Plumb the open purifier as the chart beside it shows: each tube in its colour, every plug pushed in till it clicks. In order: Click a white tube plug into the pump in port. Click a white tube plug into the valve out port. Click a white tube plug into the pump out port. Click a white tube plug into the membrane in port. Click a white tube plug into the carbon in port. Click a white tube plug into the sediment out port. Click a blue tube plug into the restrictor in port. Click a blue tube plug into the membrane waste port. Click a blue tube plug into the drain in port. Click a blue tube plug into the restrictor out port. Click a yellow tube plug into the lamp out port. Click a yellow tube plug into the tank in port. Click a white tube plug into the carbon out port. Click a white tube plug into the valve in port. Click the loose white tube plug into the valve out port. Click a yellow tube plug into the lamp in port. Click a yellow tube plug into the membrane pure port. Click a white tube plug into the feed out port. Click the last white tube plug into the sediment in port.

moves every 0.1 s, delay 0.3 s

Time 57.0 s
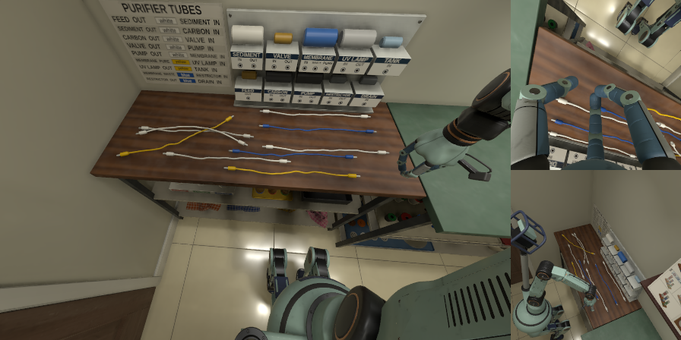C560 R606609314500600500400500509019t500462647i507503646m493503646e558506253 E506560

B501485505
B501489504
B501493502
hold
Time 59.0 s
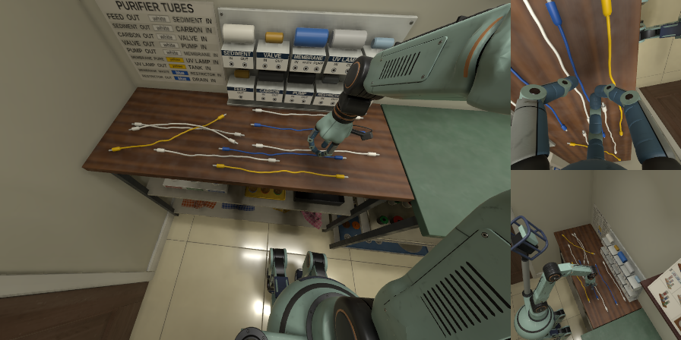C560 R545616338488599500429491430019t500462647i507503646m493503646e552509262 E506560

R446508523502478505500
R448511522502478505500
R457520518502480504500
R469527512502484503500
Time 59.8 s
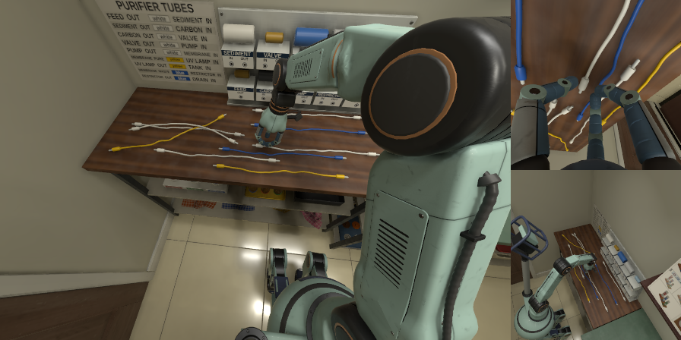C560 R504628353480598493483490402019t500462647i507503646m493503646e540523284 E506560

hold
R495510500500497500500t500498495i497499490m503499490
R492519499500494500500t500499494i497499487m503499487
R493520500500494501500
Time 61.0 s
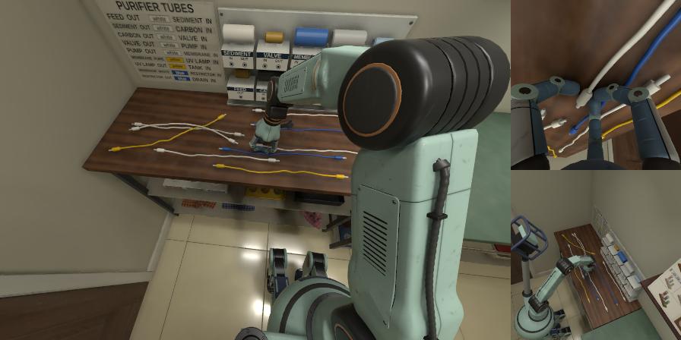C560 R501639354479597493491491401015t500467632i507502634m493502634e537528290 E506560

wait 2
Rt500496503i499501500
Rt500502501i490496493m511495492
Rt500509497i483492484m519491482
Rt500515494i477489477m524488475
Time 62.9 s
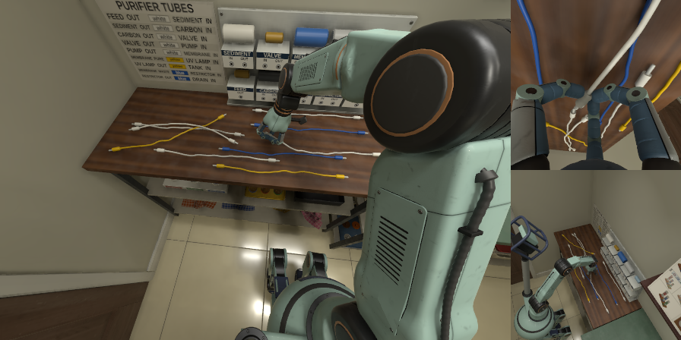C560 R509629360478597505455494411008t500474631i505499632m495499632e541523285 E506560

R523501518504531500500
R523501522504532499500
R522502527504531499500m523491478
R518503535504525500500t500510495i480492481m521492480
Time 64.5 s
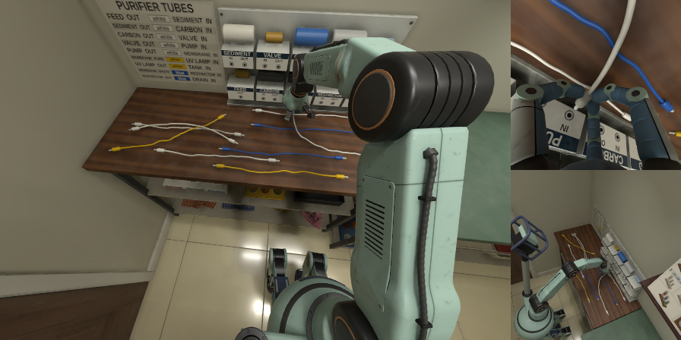C560 R531629395497595532400500491008t500474631i505499632m495499632e544534296 E506560

R501497505
R501497505
R500498505
R499500505501500499500
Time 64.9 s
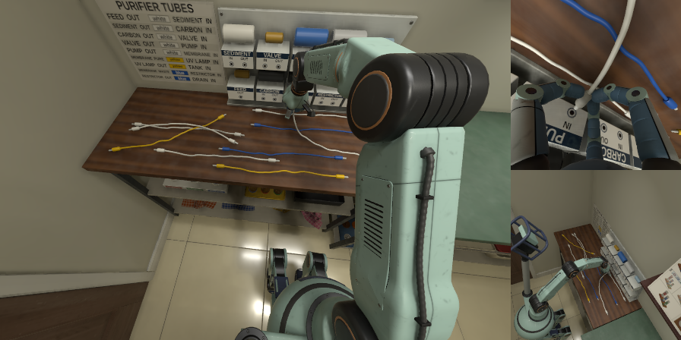C560 R531628397497595532400500490008t500474631i505499632m495499632e544535297 E506560

R499502505
R499502505500500500500
R499501505
R500500506
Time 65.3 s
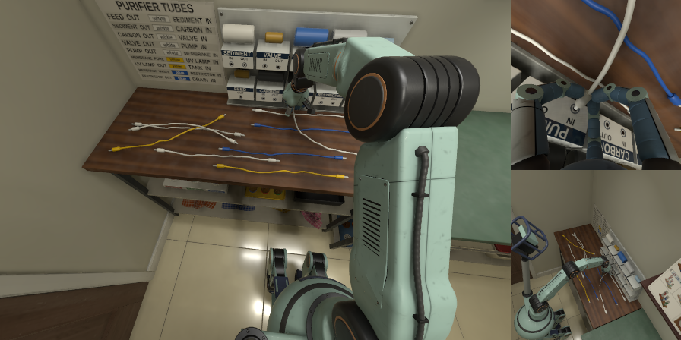C560 R531628399498594533400501490008t500474631i505499632m495499632e544536298 E506560

R501500505
Rt500509496i481493483m519493483
Rt500511495i479492481m521492480
Rt500512493i478491478m523491477
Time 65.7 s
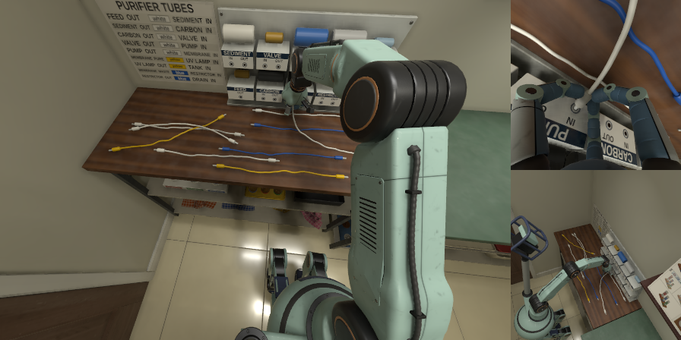C560 R531628401498595533400501491008t500474631i505499632m495499632e543539300 E506560

R500500501t500512494
hold
hold
hold
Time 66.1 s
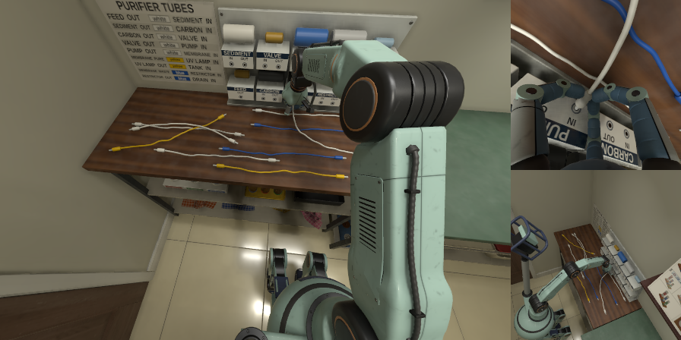C560 R531628401498594533400501491008t500475631i505499632m495499632e544539300 E506560

hold
hold
hold
R499499501501499500500
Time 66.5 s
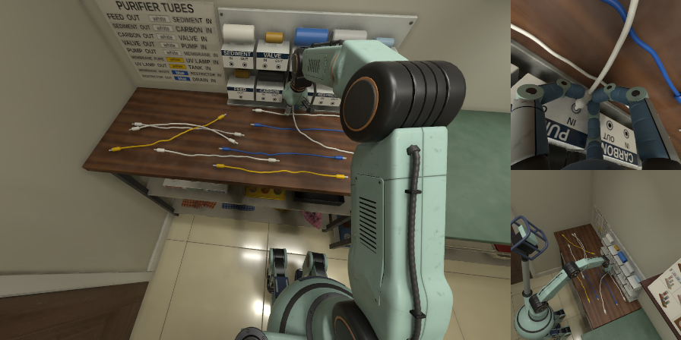C560 R531628401498594533400501491008t500475631i505499632m495499632e544539300 E506560

R498498502502497500500
R497497503502496500500
R496496504502497500500
R496496505503497500500
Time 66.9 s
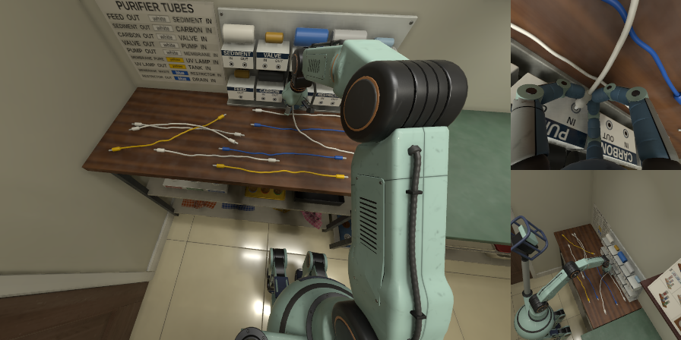C560 R531628401497594534401501490008t500475631i505499632m495499632e544538299 E506560

R497497506505495499500
R498498506506493499500
R498499505507492498500t500512493
R498499507507493498500
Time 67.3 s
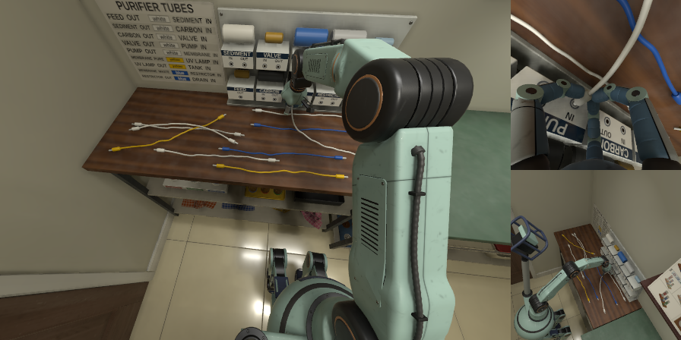C560 R530627402496593537401501486008t500474631i505499632m495499632e543537299 E506560

R497499509505495499500t500513493
R497499511
R498499513m522492478
R498499513
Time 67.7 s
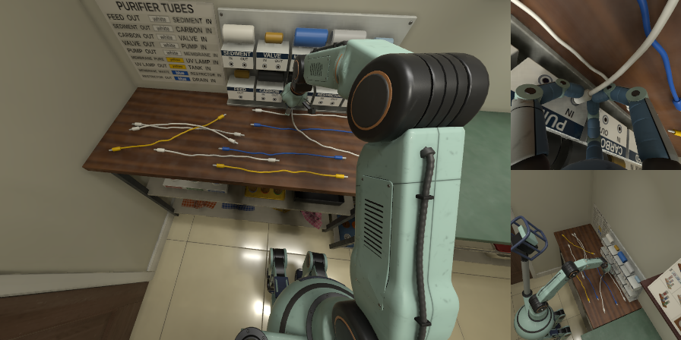C560 R530627403494590544403505478009t500473632i505499632m495498632e544535297 E506560

R498499512
hold
R497500505
R497500503
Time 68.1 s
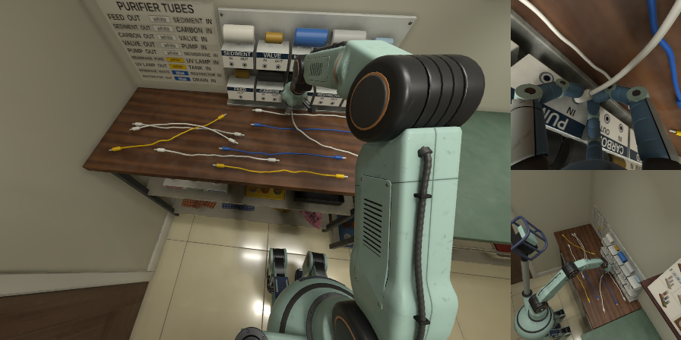C560 R530627405494589545403505477009t500473632i506499631m496498631e544536298 E506560

R497500502
R497500502
hold
hold
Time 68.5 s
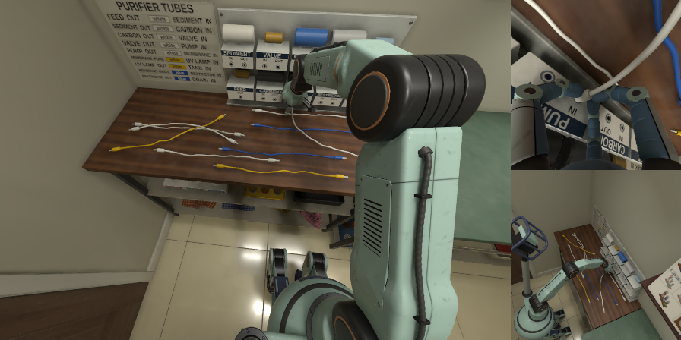C560 R530627404494589545403505477009t500473632i506498631m496498631e544536298 E506560

Rt500504504i490499500m509499500
Rt500504508
Rt500506508i490499500m509500500
Rt500509505i492499500m507500501
Rt500510500i493500501m506501501
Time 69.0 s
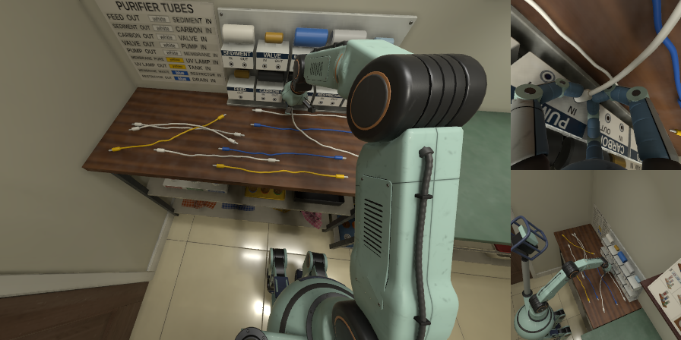C560 R530626404494589545403505477010t500472633i506499632m495498632e544535297 E506560

Rt500508496i494501502m508501501
Ri496501502m511502499
Ri497502502m512503499
Ri497501501m505502501
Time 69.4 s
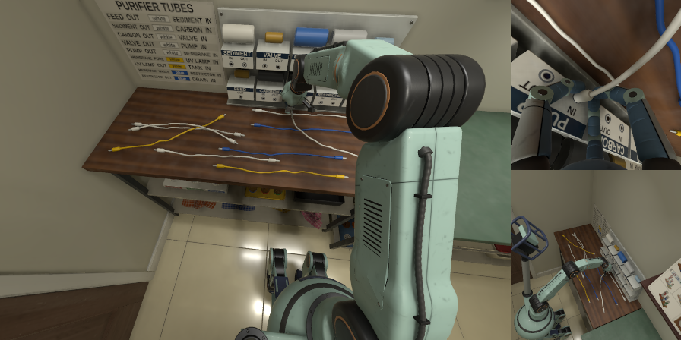C560 R530627404494589545403505476008t500475643i506500639m494500640e544536297 E506560

Rm501500500
Rm500499499
hold
R497497499m501499499
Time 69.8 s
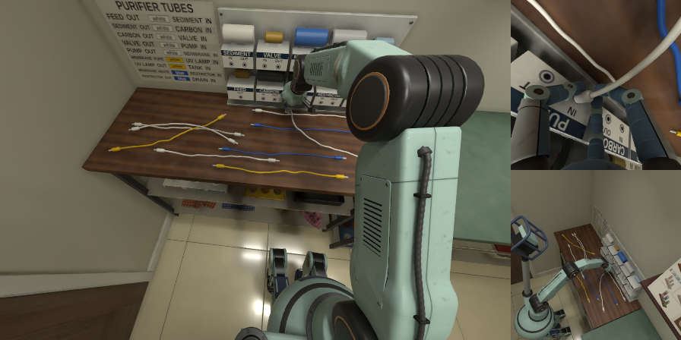C560 R530627405494589545403505476010t500475641i509503645m496504645e544536297 E506560

R496488493m502499499
R495477485
R495470477500502500500
R495470472500504500500
R501475469500508500500
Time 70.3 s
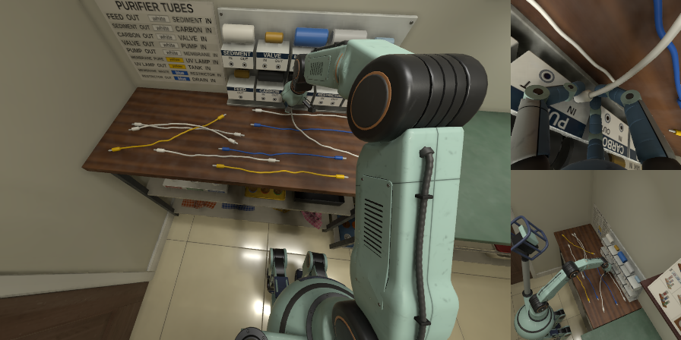C560 R530626403493589545403505476011t500473642i507502645m494503645e544535296 E506560

R508476467499514501500
R517482470499521502500
R524490476499527502500
R529497481498531502500
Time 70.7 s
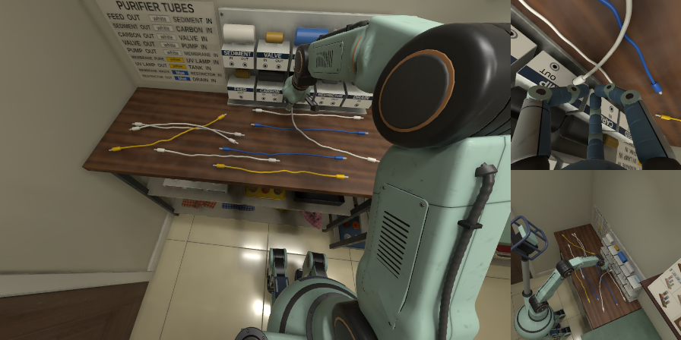C560 R529614392496589546402505482006t500481639i507502645m494503645e545523285 E506560

R531499483498531502500
R532499484499532502500
R532499483499532502500
R532499484499531502500
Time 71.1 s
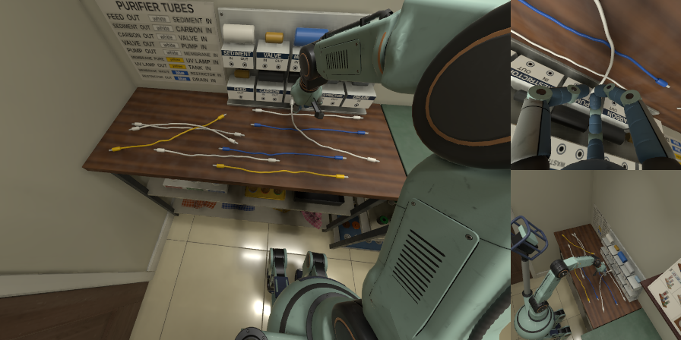C560 R539609382510589544402501519006t500481639i507502645m494503645e546516276 E506560

R533499484498531502500
R533499483498531502500
R532500482499531501500
R533500482499531501500
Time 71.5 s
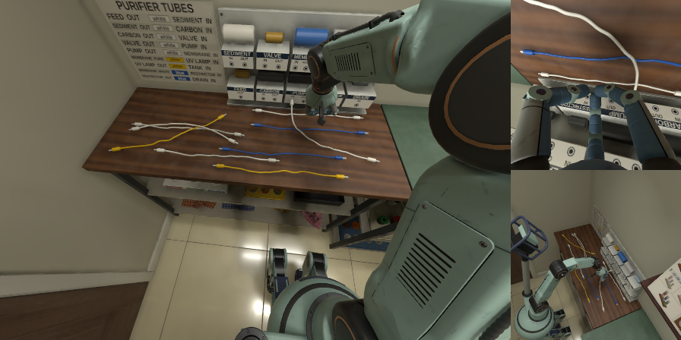C560 R553608374525591534421498561006t500481639i507502645m494503645e548515274 E506560

R533499482499530502500
R533499482499530502500
R534500482499531502500
R534501481499531502500
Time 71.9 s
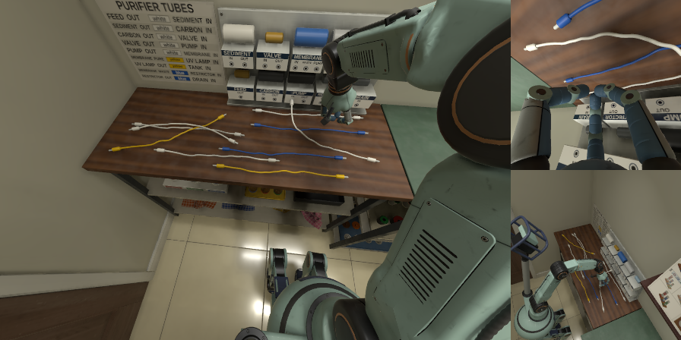C560 R568608366535592518458498590006t500481639i507502645m494503645e550516275 E506560

R533504481499531502500
R530515484499528502500
R524523489499522502500
R515518493499514501500
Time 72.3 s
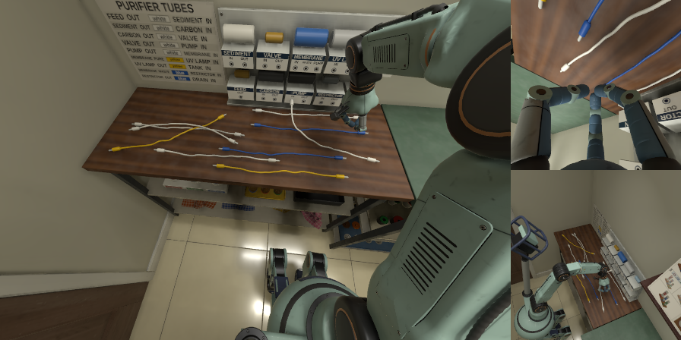C560 R583608358535593501502498600006t500481639i507502645m494503645e554517277 E506560

hold
R500500499
R499500500
Rt500496504
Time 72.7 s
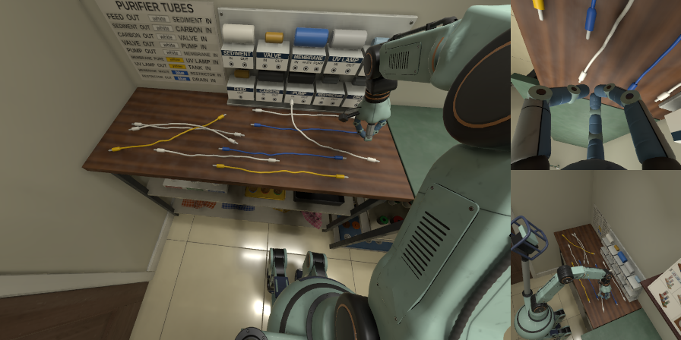C560 R593615352531594489535500594006t500481639i507502645m494503645e559521281 E506560

Rt500484508
Rt500483507
hold
Rt500495501
